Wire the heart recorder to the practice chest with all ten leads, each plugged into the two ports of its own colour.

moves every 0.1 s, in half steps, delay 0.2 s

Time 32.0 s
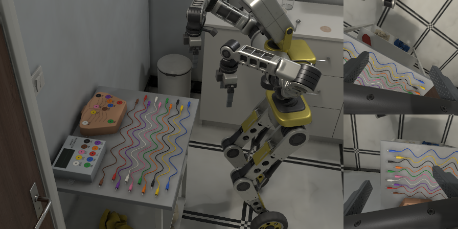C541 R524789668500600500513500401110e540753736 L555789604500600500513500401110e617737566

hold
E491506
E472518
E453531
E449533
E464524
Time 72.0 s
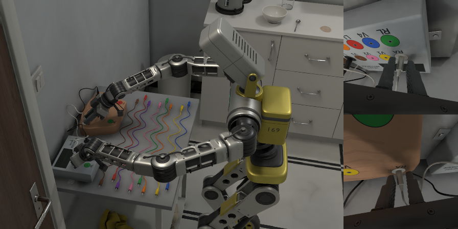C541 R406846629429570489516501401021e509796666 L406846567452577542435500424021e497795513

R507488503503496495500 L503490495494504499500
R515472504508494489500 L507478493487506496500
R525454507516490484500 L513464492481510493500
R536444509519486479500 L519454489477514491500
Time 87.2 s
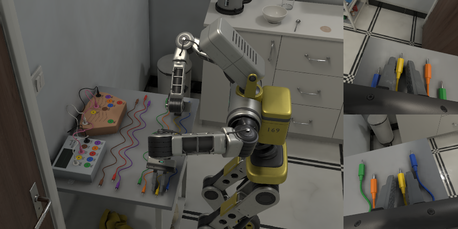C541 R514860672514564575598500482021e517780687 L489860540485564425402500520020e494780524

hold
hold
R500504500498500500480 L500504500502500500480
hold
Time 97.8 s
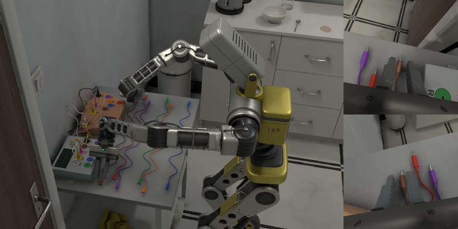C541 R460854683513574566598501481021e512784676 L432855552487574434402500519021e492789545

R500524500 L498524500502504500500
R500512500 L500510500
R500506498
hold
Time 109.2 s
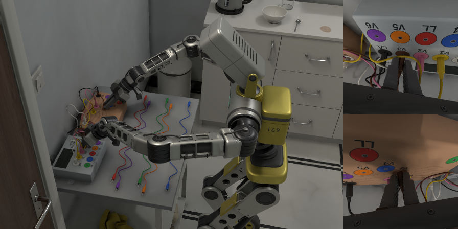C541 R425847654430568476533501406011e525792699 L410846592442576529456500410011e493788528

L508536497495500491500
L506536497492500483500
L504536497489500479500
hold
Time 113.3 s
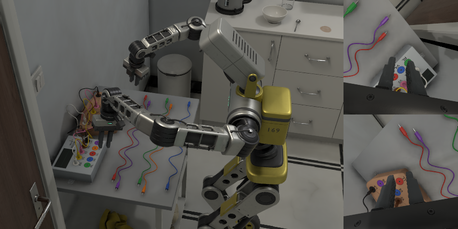C541 R460824671489596526579524444021e527766695 L438823563482594472410473467021e497766526

R539540521527484478500 L529542462469518484500
R533546518527484476500 L525546466469518484500
R526550514527486476500 L520552471472520486500
R522554513527486476500 L517556475472520486500
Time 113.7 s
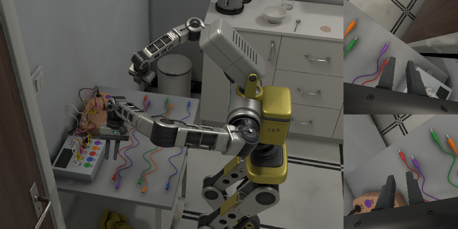C541 R469831676501590545588520458021e525766694 L445831554487587453403478486021e497766525

R518556512527484478500 L516558482469520484500
R513556508525484478500 L512558486469520484500e487530538
R509554505523486479500 L507556489472518486500e489530540
R507548503522488481500 L503550493476516489500
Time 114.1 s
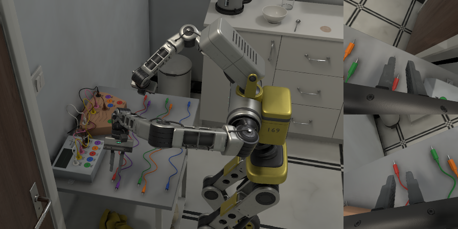C541 R474843679509578562595511472021e520771688 L448843549488577437401489505021e494772529

R502538502518490485500 L502540498480514491500
R500526500513494490500 L502528498487510494500
R500516500507496495500 L500518500492506497500
L500508500
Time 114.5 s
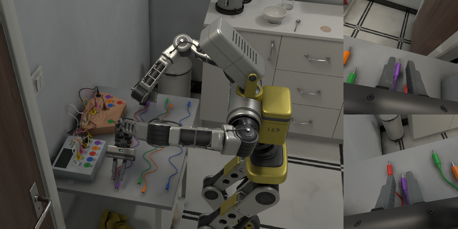C541 R475853679513566574598502481021e514779681 L449853547486566426402499517021e492779537

hold
R500500500500500500500
hold
R500510500 L500510500
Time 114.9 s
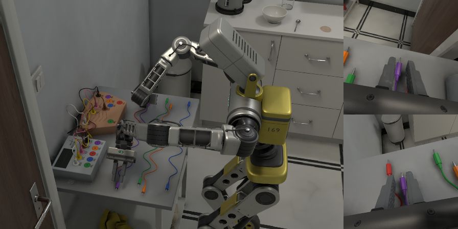C541 R475854679513564576598501482021e513781679 L449854547485564425402500519021e492781538

R500526500e495512491 L500526500502500500500
R500534500498502498500 L500534500
R500530500 L500528500
R500520500 L500518500
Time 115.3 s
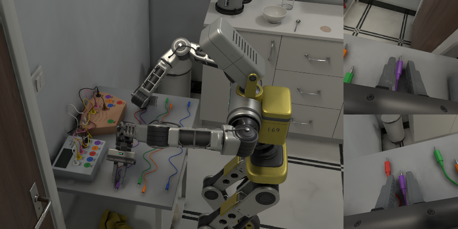C541 R475858679514564576598500482021e512782678 L449858547485565425402500519021e492782539

hold
hold
hold
R500504500500500500479 L500506500500500500479
hold
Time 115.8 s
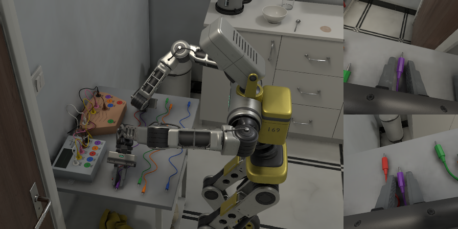C541 R475860679515564575598500481021e512785677 L449860547485564425402500519021e492785539

L498506498502500500500
hold
R498504500498500500500 L498504500
R498494500494502503500 L496492501506498501500
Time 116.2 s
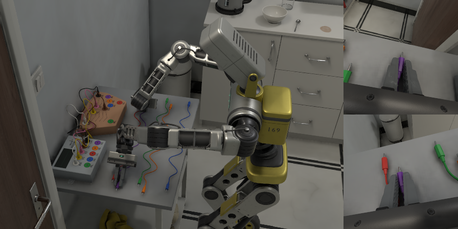C541 R475860679515564575598500481011e512785677 L450860547486564425402500519010e492785540

R498480500489506510500 L496478501515494504500
R498460500484512514500 L498458502521488507500
R498448500478514519500 L501446504527486508500e508452458
R494442499475516522500 L497440508530484510500
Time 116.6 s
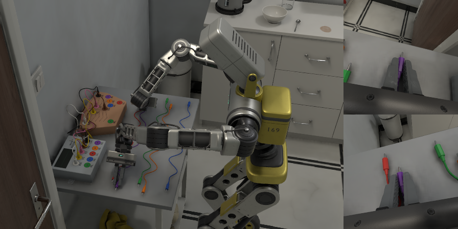C541 R474859679514567572598502479011e513783679 L449858547486568428401498517010e492783537

R490440499473518522500e532460544 L494436515532482512500
R484440498475518522500e531462536 L491438520532482512500
R480442499475516522500e531470534 L489440524534482511500
R476444499473516522500e531476532 L486444530534482511500
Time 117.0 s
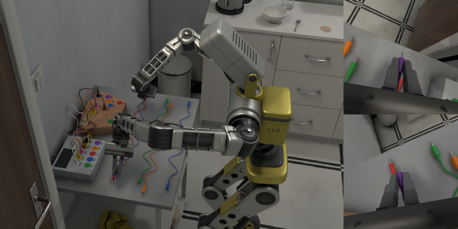C541 R473847679510581557593512466011e519774689 L448846549488581443401488503010e494773527

R472446500473518524500 L483446535532482512500
R465450499475518524500 L481450539532482510500
R460454500475518524500 L478456546534484509500
R453458499473518522500 L477464550534484511500
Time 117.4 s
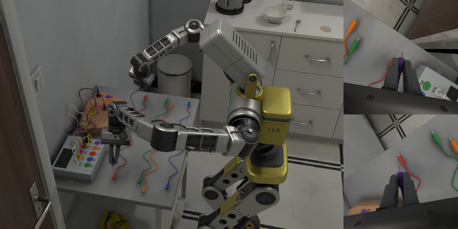C541 R468834679502592539585519451011e526769696 L445833556487592463403481486010e497768521

R449464499473516522500 L475470552532482512500
R445472498475516524500 L474476556532482512500
R441480498475518524500 L472484561532482512500
R437490499473518524500e496510499 L470494561534482511500e495506509
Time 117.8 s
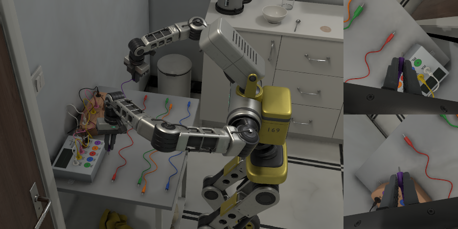C541 R458825678490597521574521437011e528768698 L441825566483597485408479468010e498767521

R437500499473518524500 L470502561534484511500
R439510499475518524500 L472510559532484512500
R441520498475516524500 L472518559532482512500
R445530498473516524500 L471528555534482513500
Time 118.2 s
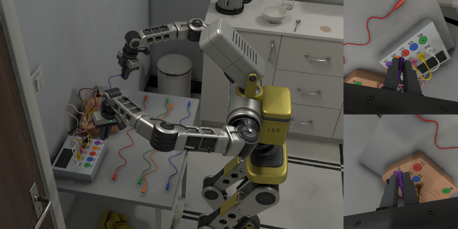C541 R445822678474597504561520423011e528770698 L434823579475597506415481451010e496768523

R451538499473518524500 L475536550534484513500
R459546498475518524500 L478544542534484511500
R467550497475516524500 L480550533532482512500e498536486
R475548495477514521500 L483552525530484510500e500532486
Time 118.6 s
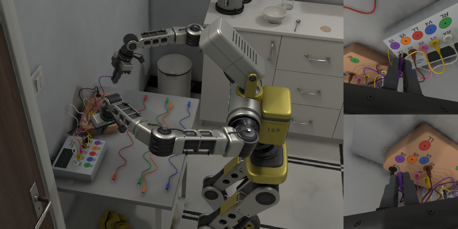C541 R433829678458590490547513413011e526778700 L428829591465590525424488437010e495775523

R483542496480514517500 L488546516525488509500
R489532495484510512500e507522509 L493534507519490507500
R494522499489506510500e507510507 L495522505513494504500
R498512500 L499512504507498503500
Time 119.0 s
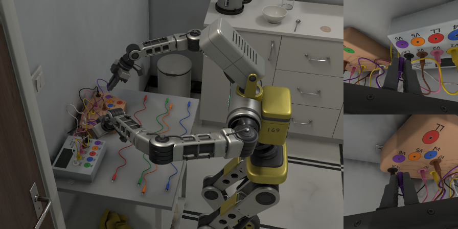C541 R427839677443580481536504407011e529787703 L425839597455580539432497427010e494782520

L498504500
R500500498500500500500
hold
R500500500
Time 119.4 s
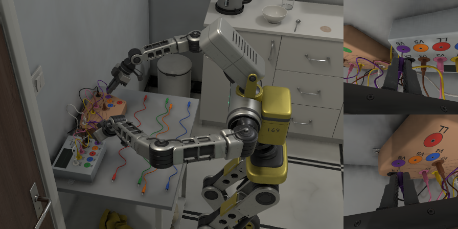C541 R427842677439577479533500406011e529788704 L424842598451576543434500425010e495785519

R500504500 L500504498
R500510500 L502508498
R500512500 L502510498
R500512500 L500510500
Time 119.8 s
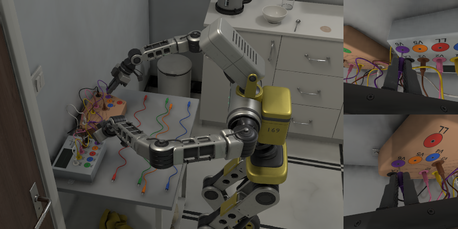C541 R427842677439577479533500406011e529788704 L424843597451576543434500425010e495785519

R500512500 L500512500
R500514500 L502516500
L502516498
hold
